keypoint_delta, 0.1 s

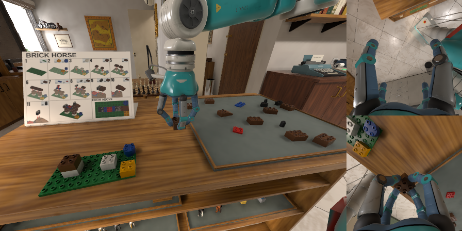R 13 161 276, -1 100 0, 98 1 19, 25, tips 0 -18 123, 19 0 122, 0 20 122, -19 0 122. L -399 -209 -93, 1 100 0, 82 0 58, 126, tips 0 73 123, 73 0 123, 0 -73 123, -73 0 123. Base. Head -35 28. Camera 1098, 0 46 89, 100 0 0

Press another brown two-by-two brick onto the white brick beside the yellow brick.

R453498476512499503483499498t500530480i462500470m500460467r538500469 L500500500 B500500500 E500500
